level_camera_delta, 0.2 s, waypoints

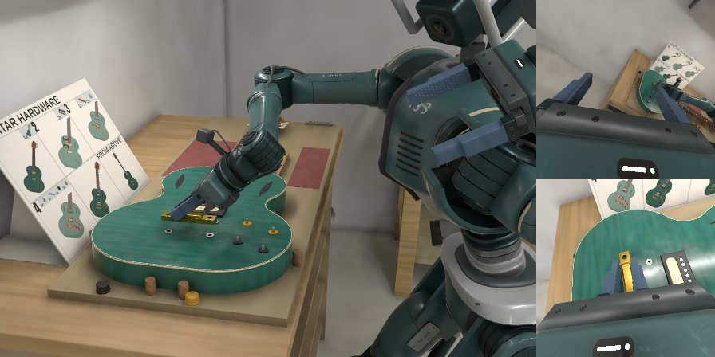R -164 503 1021, -75 64 16, 20 -1 98, 18. L 183 205 644, -88 46 8, -4 -24 97, 110. Base. Camera 616, 0 39 92, 100 -1 0

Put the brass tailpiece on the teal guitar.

R500509489500500500482 L500500500 B500500500
